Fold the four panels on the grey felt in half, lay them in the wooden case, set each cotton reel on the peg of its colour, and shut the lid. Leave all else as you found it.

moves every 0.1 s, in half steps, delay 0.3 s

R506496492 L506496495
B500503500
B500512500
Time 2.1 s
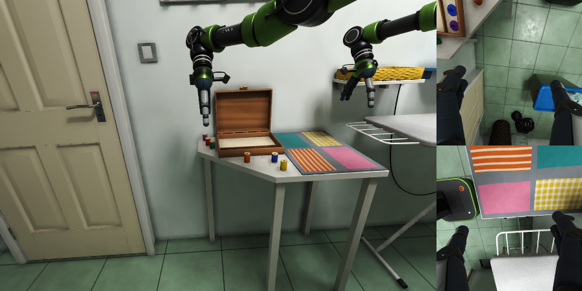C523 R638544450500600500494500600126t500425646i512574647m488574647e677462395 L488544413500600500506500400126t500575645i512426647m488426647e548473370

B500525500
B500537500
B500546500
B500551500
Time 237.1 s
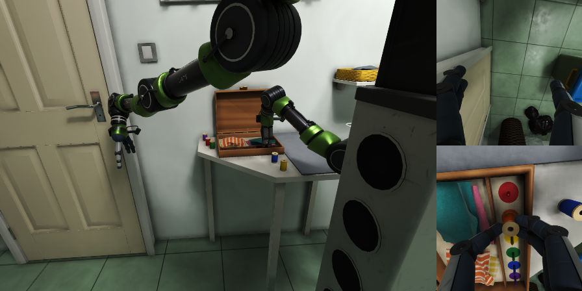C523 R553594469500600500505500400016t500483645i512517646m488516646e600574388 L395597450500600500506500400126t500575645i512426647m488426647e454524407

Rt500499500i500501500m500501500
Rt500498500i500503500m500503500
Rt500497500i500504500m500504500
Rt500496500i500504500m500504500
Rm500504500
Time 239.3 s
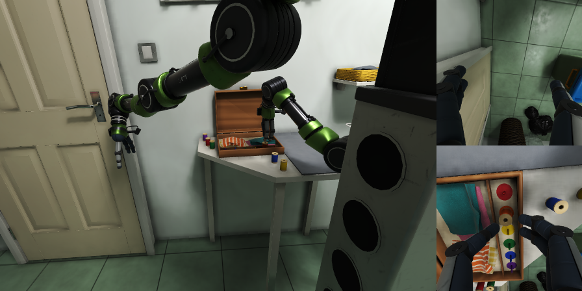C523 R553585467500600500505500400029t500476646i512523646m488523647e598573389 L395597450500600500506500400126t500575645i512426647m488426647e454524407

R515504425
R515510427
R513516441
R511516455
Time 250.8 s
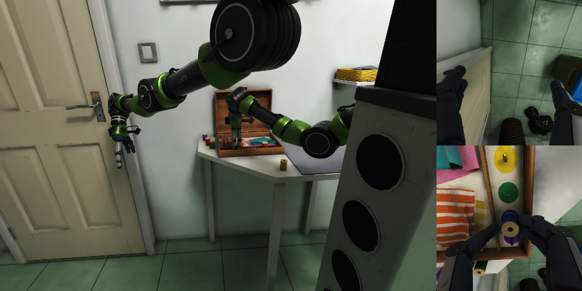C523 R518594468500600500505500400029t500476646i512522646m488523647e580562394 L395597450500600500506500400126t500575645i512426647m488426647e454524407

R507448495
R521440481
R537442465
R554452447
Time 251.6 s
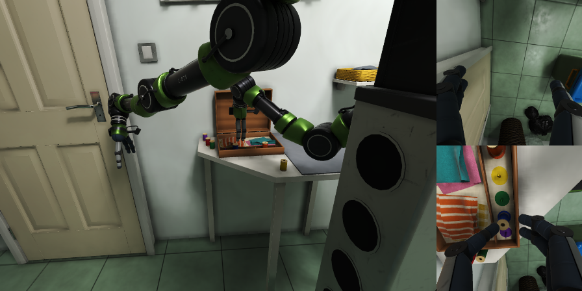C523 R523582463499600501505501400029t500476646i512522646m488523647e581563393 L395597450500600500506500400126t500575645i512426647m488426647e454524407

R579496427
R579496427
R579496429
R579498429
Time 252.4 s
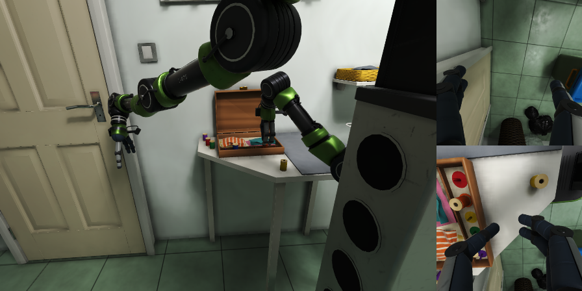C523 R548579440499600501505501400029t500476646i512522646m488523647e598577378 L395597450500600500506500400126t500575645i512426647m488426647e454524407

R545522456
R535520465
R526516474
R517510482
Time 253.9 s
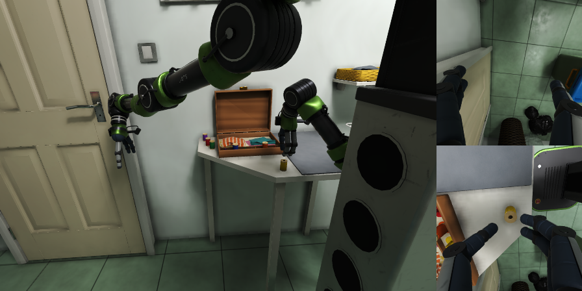C523 R562584426500600500505500400037t500472646i512527646m488526647e612584364 L395597450500600500506500400126t500575645i512426647m488426647e454524407

R502516498
R502516498
R502514498
R500514498
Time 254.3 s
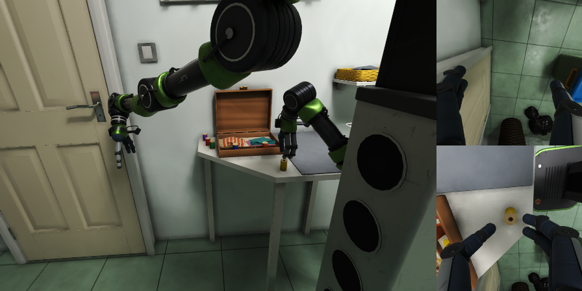C523 R562587426500600500505500400042t500470646i512529646m488529647e614585363 L395597450500600500506500400126t500575645i512426647m488426647e454524407

R500514498
R500514498
R502514498
R502514498
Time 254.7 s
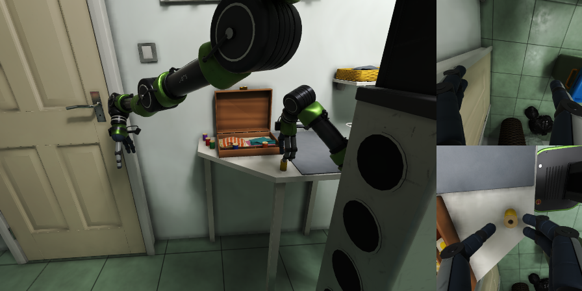C523 R562589426500600500505500400042t500470646i512529646m488529647e615585362 L395597450500600500506500400126t500575645i512426647m488426647e454524407

R502514498
R502514498
R502514498
R502514498498500498500
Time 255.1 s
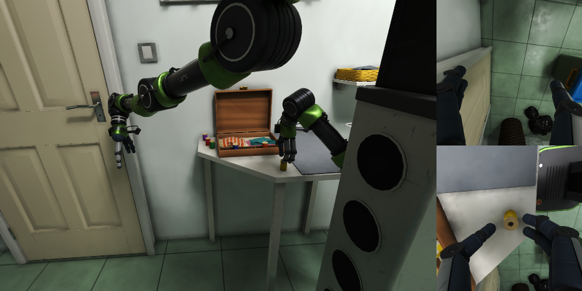C523 R562592426500600500505500400042t500470646i512529646m488529647e616585361 L395597450500600500506500400126t500575645i512426647m488426647e454524407

R502512498
R500508498
hold
hold
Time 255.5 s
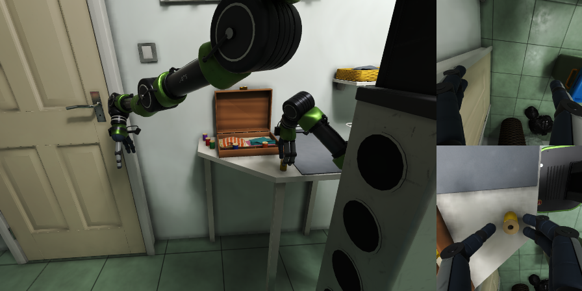C523 R562594426500600500505500400042t500470646i512529646m488529647e617585360 L395597450500600500506500400126t500575645i512426647m488426647e454524407

hold
Rt500504500i500496500m500496500
Rt500505500m500495500
Rt500505500i500496500m500495500
Rt500505500i500496500m500495500
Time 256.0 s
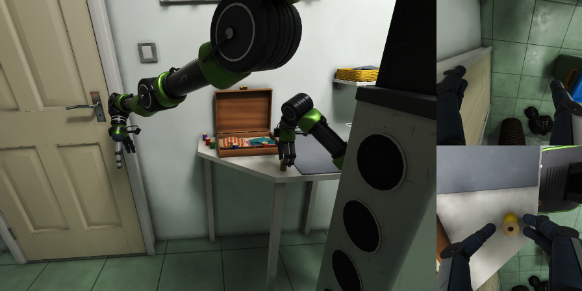C523 R562596426501600499505499400042t500470646i512529646m488529647e617585360 L395597450500600500506500400126t500575645i512426647m488426647e454524407

Rt500505500i500496500m500495500
Rt500505500i500496500m500495500
Rt500505500i500496500m500495500
Rt500505500i500496500m500495500
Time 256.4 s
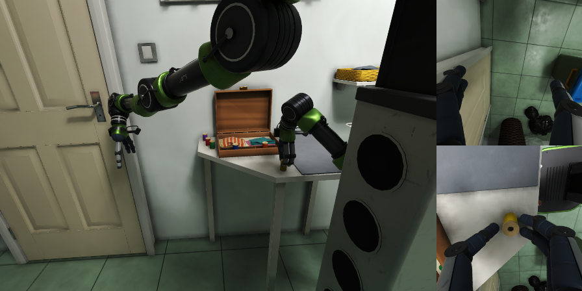C523 R562596426501600499505499400030t500476646i512524646m488523647e617585360 L395597450500600500506500400126t500575645i512426647m488426647e454524407

Rt500505500i500496500m500495500
Rt500500499i500496501m500499500
Rt500499499i500496500
Rt500504499i500499500m500496499
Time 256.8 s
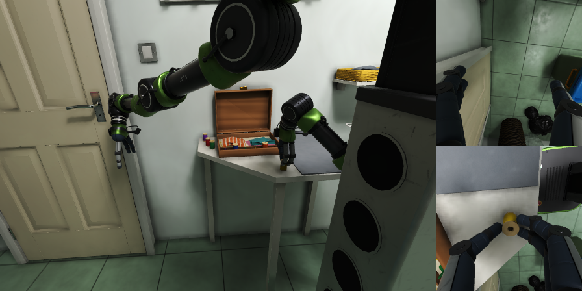C523 R562595426501600499505499400020t500481646i512519646m488519647e617585360 L395597450500600500506500400126t500575645i512426647m488426647e454524407

Rt500510497i500497498m500493498
Rt500512496i500495497m500492497
Rm500492497
Rt500509497i500494498m500491497
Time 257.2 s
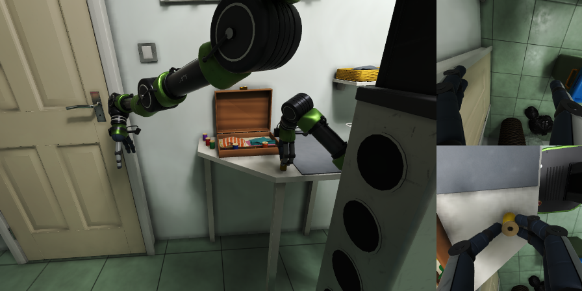C523 R562595426501600499505499400019t500481645i512517647m488518647e617585360 L395597450500600500506500400126t500575645i512426647m488426647e454524407

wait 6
R502490498502498502500
R502482498
R502468500
R500458502502500502500
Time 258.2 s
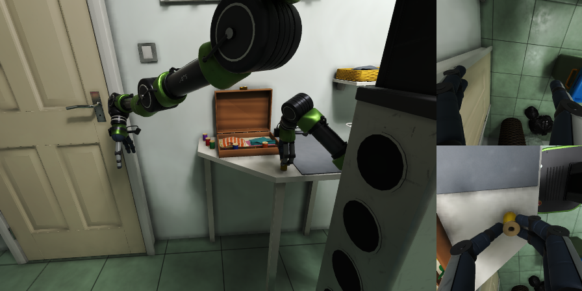C523 R562596426501600499505499400017t500484645i512518646m488518647e617585360 L395597450500600500506500400126t500575645i512426647m488426647e454524407

R494448513
R484444524
R476448541
R468456554
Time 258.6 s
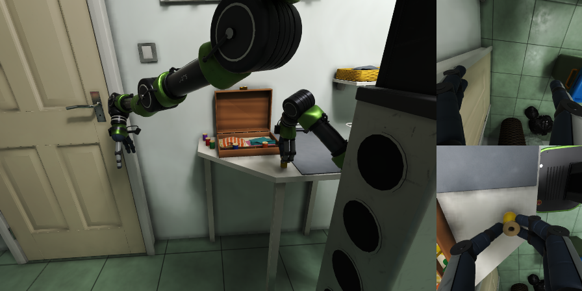C523 R562592426500600500506500400017t500484645i512518646m488518647e616585361 L395597450500600500506500400126t500575645i512426647m488426647e454524407

R462466563
R460474567
R460482569
R461488571
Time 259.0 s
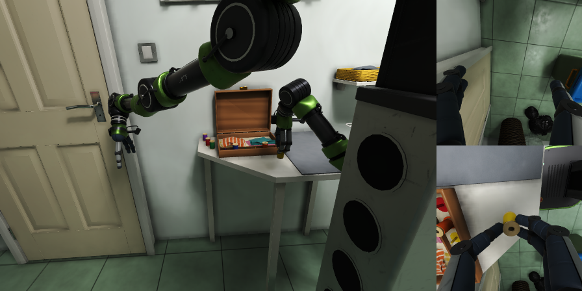C523 R559583432499600500506500400017t500484645i512518646m488518647e608583368 L395597450500600500506500400126t500575645i512426647m488426647e454524407

R461492571
R461494573
R463494573
R467496574i500492498m500490497
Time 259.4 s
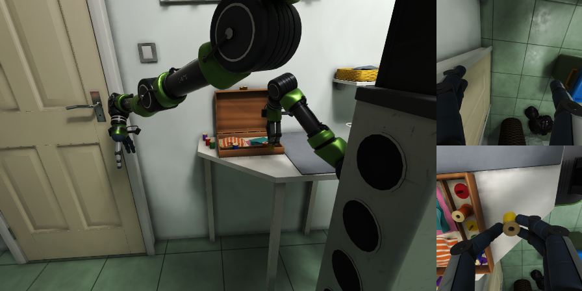C523 R552580443500600500506500400017t500484645i512518646m488518647e601578378 L395597450500600500506500400126t500575645i512426647m488426647e454524407

R471502571i500492497
R476508565t500510497i500491497m500489496
R484514554t500511496m500489496
R489518545t500510497i500492498m500490497
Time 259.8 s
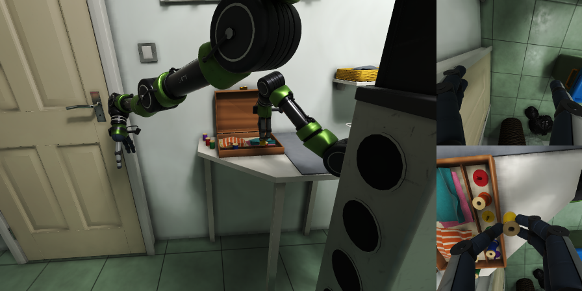C523 R546580454500600500506500400017t500484645i512518646m488518647e595573386 L395597450500600500506500400126t500575645i512426647m488426647e454524407

R493516533t500508497i500494498m500492497
R495514523
R498506514
hold
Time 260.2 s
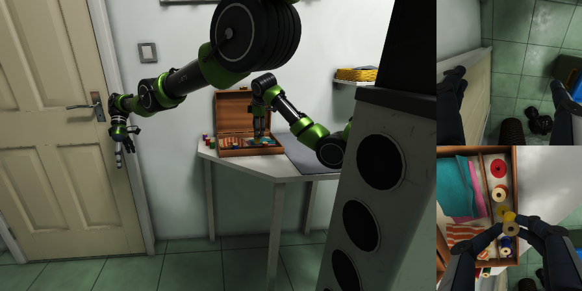C523 R542582465500600500506500400016t500483645i512517646m488517647e592570391 L395597450500600500506500400126t500575645i512426647m488426647e454524407

hold
hold
R502500498
R502504498
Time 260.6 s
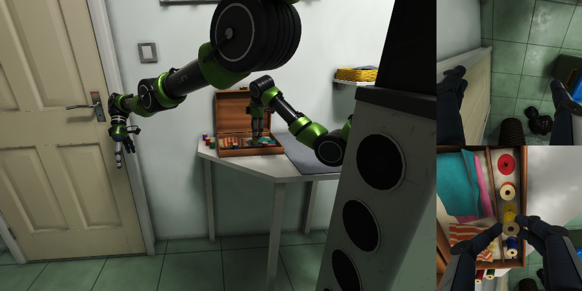C523 R541583469499600500506500400017t500483645i512517646m488517647e592569393 L395597450500600500506500400126t500575645i512426647m488426647e454524407

R502508498
R500512500
R500512500498502498500
R500514500
R502514498
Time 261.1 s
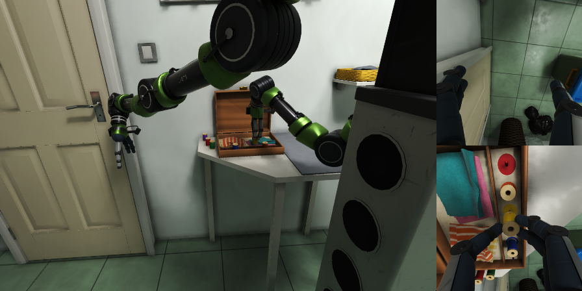C523 R541584469499600500506500400017t500483645i512517646m488517647e592569392 L395597450500600500506500400126t500575645i512426647m488426647e454524407

R502514498
R503514496
R502514498
R502514498
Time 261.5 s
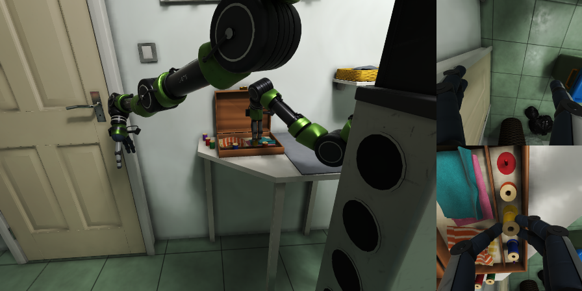C523 R541587469500600500505500400017t500483645i512517646m488517647e592569392 L395597450500600500506500400126t500575645i512426647m488426647e454524407

R502514498
R502514498
R502514498
R502514498
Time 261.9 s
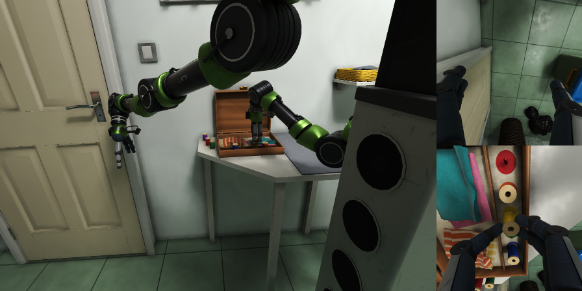C523 R541589469500600500505500400017t500483645i512517646m488517647e592570392 L395597450500600500506500400126t500575645i512426647m488426647e454524407

R502514498
R502512498
R502510498
R502508498
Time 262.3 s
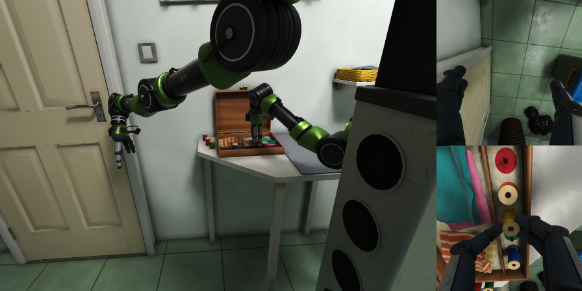C523 R541592469500600500505500400017t500483645i512517646m488517647e593570391 L395597450500600500506500400126t500575645i512426647m488426647e454524407

hold
hold
Rt500508498m500493498
Rt500503499i500497499m500497499
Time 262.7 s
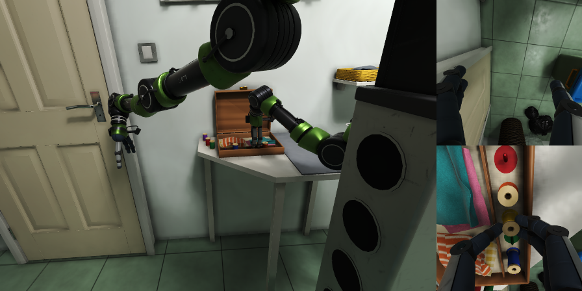C523 R541594469500600500505500400017t500483645i512517646m488517647e593571390 L395597450500600500506500400126t500575645i512426647m488426647e454524407

Rt500499500i500501500m500501500
Rt500498500i500502500m500502500
Rt500497500i500503500m500503500
Rt500497500i500504500m500504500
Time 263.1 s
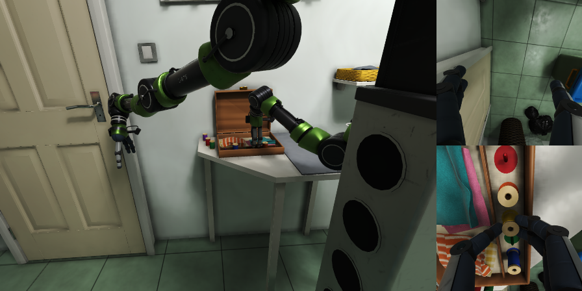C523 R541594469500600500505500400017t500483645i512517646m488517646e594571390 L395597450500600500506500400126t500575645i512426647m488426647e454524407

Rt500497500i500504500
Rt500497500i500502500m500503500
Ri500501500
hold
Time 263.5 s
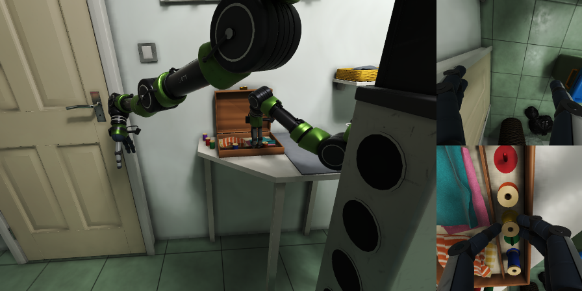C523 R541594469500600500505500400022t500480645i512519646m488519646e594571390 L395597450500600500506500400126t500575645i512426647m488426647e454524407

Rt500499500
Ri500501501
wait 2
R500488498
R500476498
R502456502502500502500
R501442508502504502500
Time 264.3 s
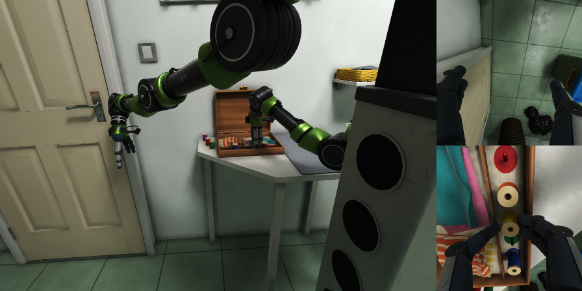C523 R541594469500600500505500400030t500476646i512523647m488523647e594571390 L395597450500600500506500400126t500575645i512426647m488426647e454524407

R500440524502510502500
R500446542500518500500
R499460559500524500500
R498470568500528500500
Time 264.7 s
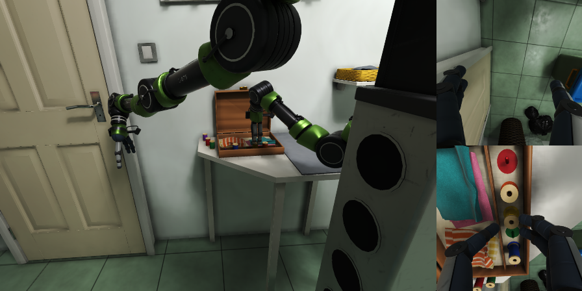C523 R541587470500600500504500400030t500476646i512523647m488523647e593570392 L395597450500600500506500400126t500575645i512426647m488426647e454524407

R498480568500530500500
R499486564500528500500
R500492555500524500500
R500494540502518500500
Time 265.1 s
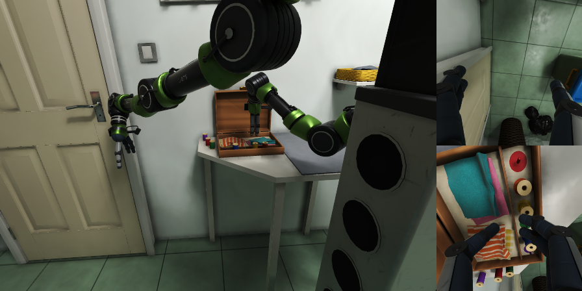C523 R540581479500600500491500400030t500476646i512523647m488523647e588563399 L395597450500600500506500400126t500575645i512426647m488426647e454524407

R501496522
hold
R502498502
hold
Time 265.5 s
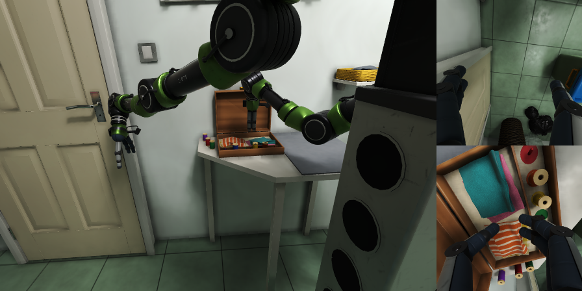C523 R540580488500600500479500402030t500476646i512523647m488523647e585556406 L395597450500600500506500400126t500575645i512426647m488426647e454524407

R502498498500500500500
hold
hold
L507496495 B500501500
L509496495 B500502500
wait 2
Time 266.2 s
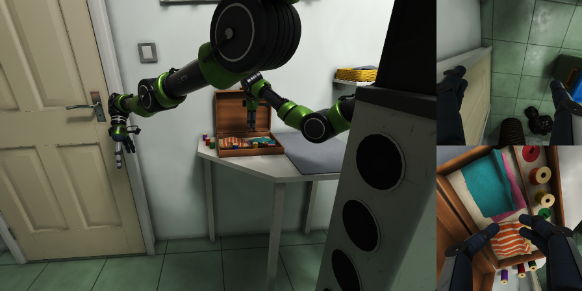C523 R540580489500600500477500403030t500476646i512523647m488523647e585555407 L395597450500600500506500400126t500575645i512426647m488426647e454524407

hold
hold
L502514488502500502500
L499532478504498503500
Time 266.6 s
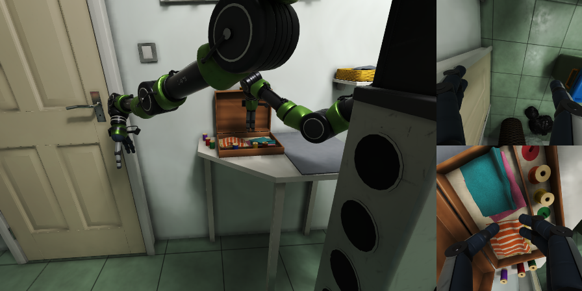C523 R539580489500600500477500403030t500476646i512523647m488523647e584555407 L395597450500600500506500400126t500575645i512426647m488426647e454526407

L499554465505498505500
L500564460507498507500
L503568454509498507500
L503568452509498509500
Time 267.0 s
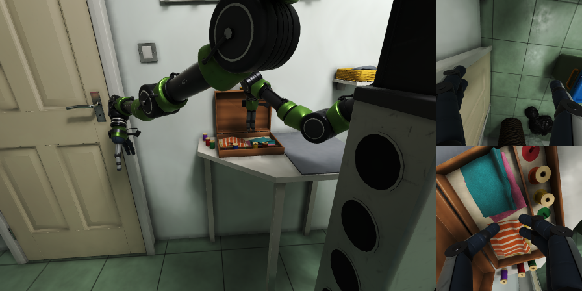C523 R539580489500600500477500403030t500476646i512523647m488523647e584555407 L395600448499600501506501400126t500575645i512426647m488426647e455528406

L505566450509496507500
L510566449507496509500
L512562447507496507500
L514558447507498509500
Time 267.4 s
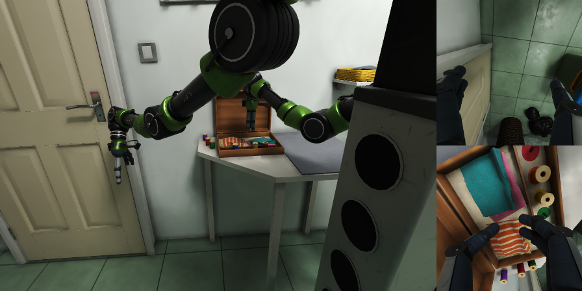C523 R539580489500600500477500403030t500476646i512523647m488523647e584555407 L394611442495600505507505400126t500575645i512426647m488426647e458543398

L513548451507498507500
L514538460
L510524473503498505500
L506510485502500502500
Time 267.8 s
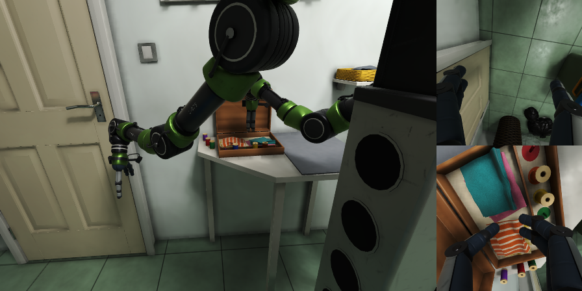C523 R539580489500600500477500403030t500476646i512523647m488523647e584555407 L396621434491599509509510401126t500575645i512426647m488426647e464555390

L503502494
hold
L502498498
hold
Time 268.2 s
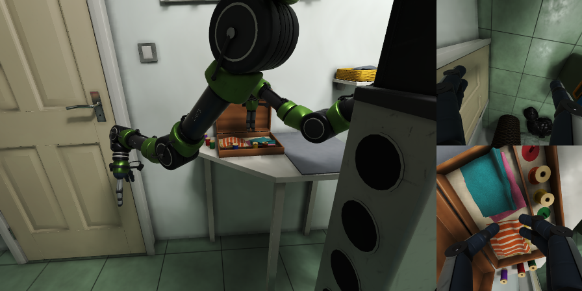C523 R539580489500600500477500403030t500476646i512523647m488523647e584555407 L397626430489599511509512401126t500575645i512426647m488426647e468562385

hold
hold
L505496497
hold
hold
L502496498
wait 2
B500503500
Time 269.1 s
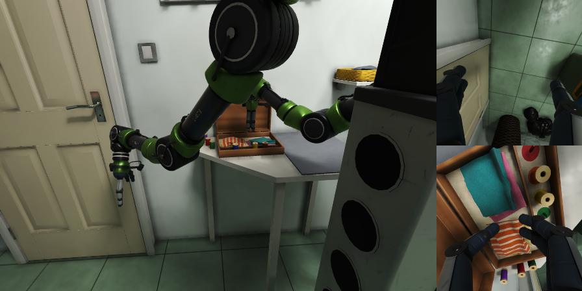C523 R539580489500600500477500403030t500476646i512523647m488523647e584555407 L397626429489599511509512401126t500575645i512426647m488426647e468562385

B500511500
B500524500
B500536500
B500546500
B500553500
B500557500
